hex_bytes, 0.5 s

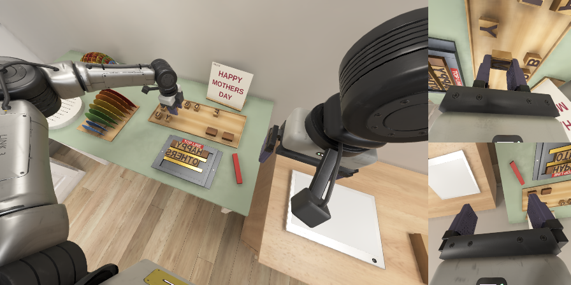R 146 249 94, 0 100 0, -93 0 36, 94. L -173 492 436, 0 100 0, 34 0 94, 31. Camera 568, 0 88 47, 100 0 0

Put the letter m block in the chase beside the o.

80080080080080080000039A40C7FD800800800BB3
